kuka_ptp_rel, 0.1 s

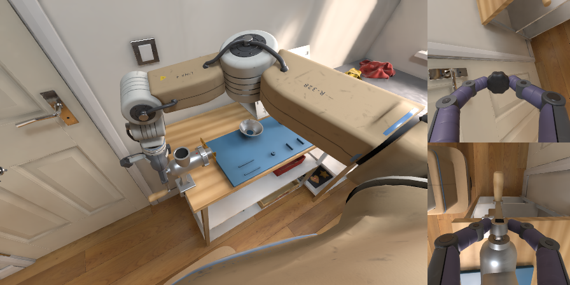R joints 95 -4 -106 74 -70 3 170, 427 -28 136, 12 7 -99, 99 -2 12, 17, tips 0 -16 145, 0 18 146. L joints 72 62 -49 101 -72 3 104, 498 298 297, 49 -50 -72, -74 20 -64, 23, tips 0 19 145, 0 -20 146. Torso joints 536. Base. Head -29 49. Camera 88 -35 623, 57 -32 -75, -49 -87 0

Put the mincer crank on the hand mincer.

R: PTP_REL {A1 -0.07, A2 0.01, A3 -0.03, A4 -1.58, A5 -0.23, A6 1.81, A7 -1.40}
R: GRIP(2.8)
L: GRIP(8.0)
